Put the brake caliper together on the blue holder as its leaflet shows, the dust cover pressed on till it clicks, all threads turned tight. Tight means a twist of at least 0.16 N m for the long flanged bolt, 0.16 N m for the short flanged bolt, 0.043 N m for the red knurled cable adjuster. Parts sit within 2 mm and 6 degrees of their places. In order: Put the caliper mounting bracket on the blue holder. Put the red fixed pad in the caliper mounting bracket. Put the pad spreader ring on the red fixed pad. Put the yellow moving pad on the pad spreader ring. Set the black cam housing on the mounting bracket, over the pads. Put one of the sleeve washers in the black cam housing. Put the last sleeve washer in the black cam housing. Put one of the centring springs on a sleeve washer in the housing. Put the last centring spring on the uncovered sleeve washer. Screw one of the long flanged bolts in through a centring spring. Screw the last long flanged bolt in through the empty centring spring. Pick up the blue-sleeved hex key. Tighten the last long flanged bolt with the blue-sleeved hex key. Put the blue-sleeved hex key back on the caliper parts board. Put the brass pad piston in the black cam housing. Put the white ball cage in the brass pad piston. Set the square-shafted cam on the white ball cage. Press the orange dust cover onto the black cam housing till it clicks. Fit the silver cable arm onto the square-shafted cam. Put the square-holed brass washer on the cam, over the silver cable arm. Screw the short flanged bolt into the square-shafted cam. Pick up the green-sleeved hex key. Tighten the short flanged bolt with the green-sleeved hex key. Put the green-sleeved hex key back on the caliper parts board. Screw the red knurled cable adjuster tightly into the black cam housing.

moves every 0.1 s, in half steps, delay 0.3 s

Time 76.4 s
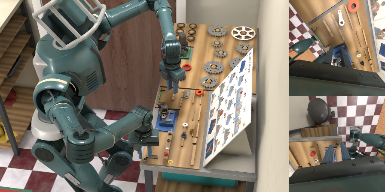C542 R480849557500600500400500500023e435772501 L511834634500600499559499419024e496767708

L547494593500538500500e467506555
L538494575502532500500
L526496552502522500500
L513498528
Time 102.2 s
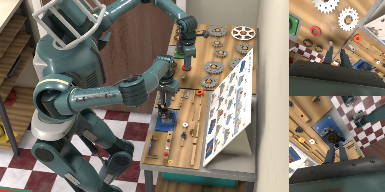C542 R502839618500600500411500545015e476762551 L528831668499600499515499401024e485772730

R500502500500392500500
R500500500500392500500
R500500500500400502500
R500500500500438500500
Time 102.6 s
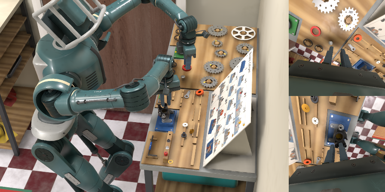C542 R502839618500600500406500465015e477766549 L528831668499600499515499401024e485772730

R500500500500478500500
hold
hold
R500500502500456500500e500498502
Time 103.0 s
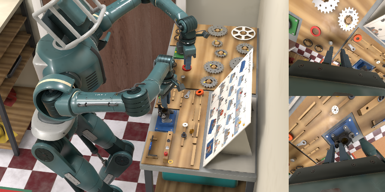C542 R502839618500600500449500414015e477770548 L528831668499600499515499401024e485772730

R500500502500416500500
R500500500500438500500
hold
hold
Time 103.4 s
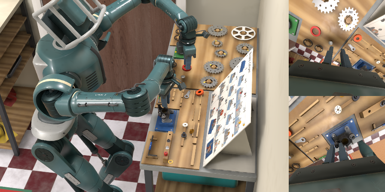C542 R502839618500600500463500407015e477770548 L528831668499600499515499401024e485772730

R500500500500500500500
hold
R500500500500500500485
hold
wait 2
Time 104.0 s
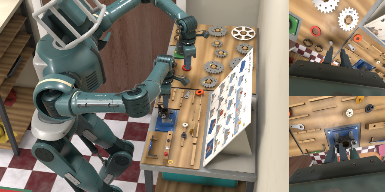C542 R502839618500600500490500401015e477771548 L528831668499600499515499401024e485772730

R500500500500508500500
R500500500500546500500
R500502500500586500500
R500502500500604500500
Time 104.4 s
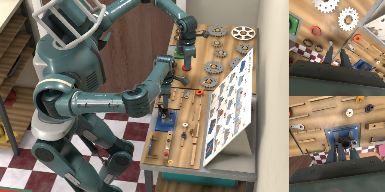C542 R502839618500600500490500401009e477771548 L528831668499600499515499401024e485772730

R500502500500608500500e497480507
R500502500500608500500
R500502500500608500500
R500502500500608500500
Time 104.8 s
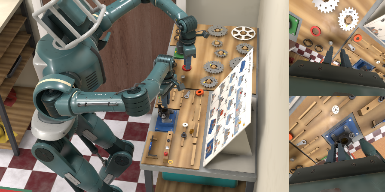C542 R502839618500600500439500420009e477770548 L528831668499600499515499401024e485772730

R500502500500608500500e495478509
R500502500500608500500
R500502500500608500500
R500502500500610500500
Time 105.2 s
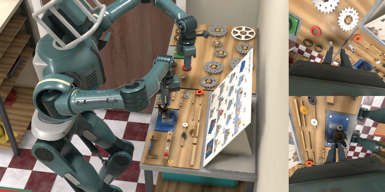C542 R502839618500600500400500491009e476766549 L528831668499600499515500401024e485772730

R500502500500608500500
R500502500500608500500e494476513
R500502500500608500500
R500502500500608500500
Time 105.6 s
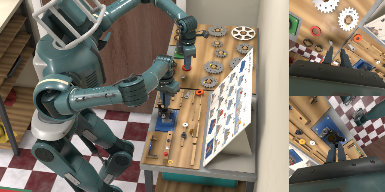C542 R502839618501600500426500567009e475761551 L528831668499600499515499401024e485772730

R500500500500608500500
R500500500500608500500e489470520
R500500500500608500500
R500500500500608500500
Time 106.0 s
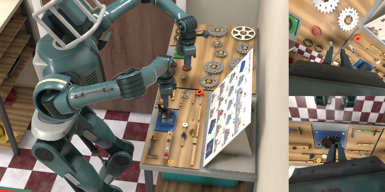C542 R502839618501600500499500600009e474756554 L528831668499600499515499401024e485772730

R502500500500608500500
R500500500500608500500
R500500500500602500510
R500500500500562500506
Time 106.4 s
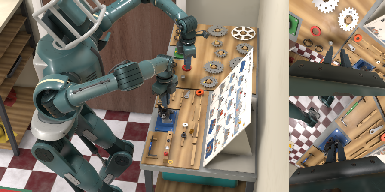C542 R501839618501600499573500568009e472750558 L528831668499600499515500401024e485772730

R500500500500520500500
hold
R500500500500492500500
R500498500500454500500
